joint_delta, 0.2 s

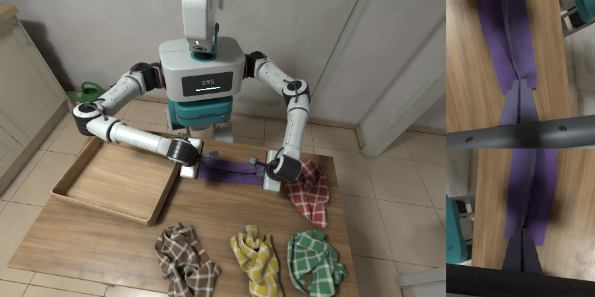R joints 103 34 -98 92 -53 85 -8, 402 -80 47, -34 30 -89, 82 -37 -44, 2. L joints 106 8 -115 46 -51 109 -77, 493 130 49, -45 5 -89, -82 37 44, 2. Torso joints 196. Base. Camera 870 -169 800, -56 20 -80, 26 96 6

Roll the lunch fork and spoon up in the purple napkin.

R485500497490498497487501 L482482496466495508488501 B500500500
